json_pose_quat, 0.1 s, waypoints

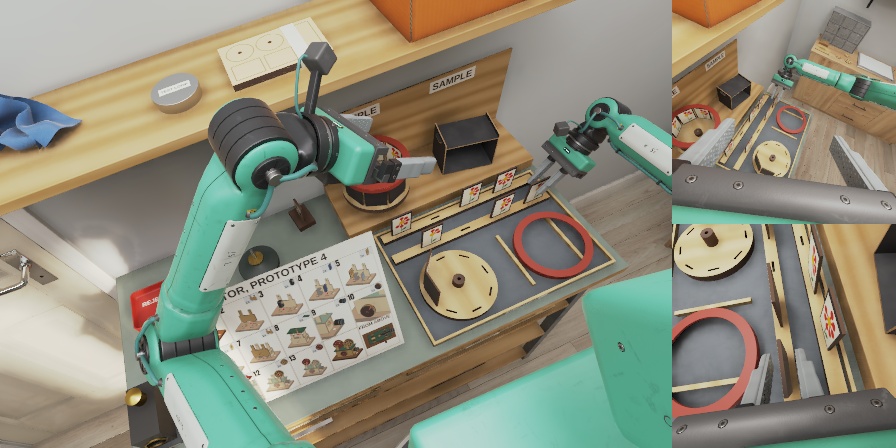R 595 -423 85, -2 62 -78, 100 3 0, 26. L 471 23 554, 20 -80 -56, -95 -30 9, 110. Base. Camera 112 181 958, 56 -10 -82, -35 -93 -13
{"right": {"position": [0.595, -0.423, 0.085], "rotation": [0.236, -0.656, -0.679, -0.230], "gripper": 0.026}, "left": {"position": [0.471, 0.023, 0.554], "rotation": [0.309, 0.725, -0.503, 0.355], "gripper": 0.110}, "base": [0.000, 0.000, 0.000]}

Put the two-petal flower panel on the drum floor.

{"right": {"rotation": [0.234, -0.657, -0.679, -0.227], "gripper": 0.000}, "left": {"position": [0.471, 0.023, 0.555], "rotation": [0.309, 0.725, -0.503, 0.356]}}
